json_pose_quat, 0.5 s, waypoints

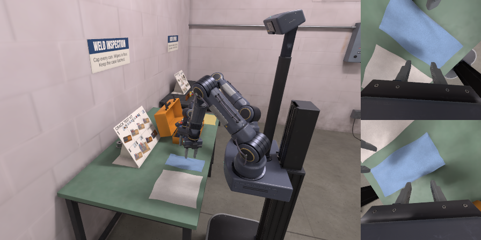R 460 -145 86, 5 32 -95, 89 -45 -11, 45. L 385 -22 92, 9 2 -100, -87 -48 -9, 46. Base. Camera 189 1030 804, 22 -89 -40, -97 -25 2
{"right": {"position": [0.460, -0.145, 0.086], "rotation": [0.126, -0.845, -0.510, -0.103], "gripper": 0.045}, "left": {"position": [0.385, -0.022, 0.092], "rotation": [0.034, -0.861, 0.507, -0.033], "gripper": 0.046}, "base": [0.000, 0.000, 0.000]}

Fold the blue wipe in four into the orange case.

{"right": {"position": [0.423, -0.123, 0.065], "rotation": [0.131, -0.713, -0.675, -0.137]}, "left": {"position": [0.429, -0.003, 0.063], "rotation": [-0.037, -0.688, 0.724, -0.036]}}
